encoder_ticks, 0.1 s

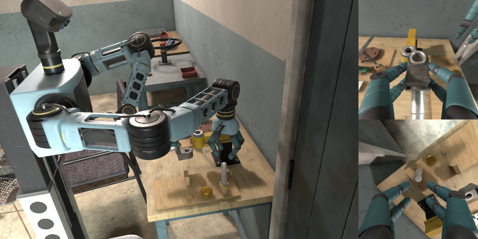R joints 90 32 -90 75 -90 90 80, 564 -171 168, 0 0 -100, -80 60 0, 31, tips 19 -23 131, 19 24 131, -19 23 131, -19 -24 131. L joints 107 2 -122 125 -140 90 44, 429 -15 156, 82 -2 -57, -1 -100 1, 30, tips 18 23 130, 19 -24 131, -19 -25 131, -19 24 131. Torso joints 724. Base. Camera 325 -910 715, 11 87 -47, 98 -17 -9
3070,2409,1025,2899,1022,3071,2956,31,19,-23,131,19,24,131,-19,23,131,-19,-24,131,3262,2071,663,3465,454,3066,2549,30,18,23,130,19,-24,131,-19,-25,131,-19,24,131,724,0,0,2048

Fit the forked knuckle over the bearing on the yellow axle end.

3070,2412,1025,2902,1022,3070,2957,32,19,-24,132,19,24,132,-19,23,131,-19,-25,130,3277,2117,643,3523,438,3071,2562,16,19,-2,119,19,14,111,-19,14,111,-19,-14,111,725,0,0,2048
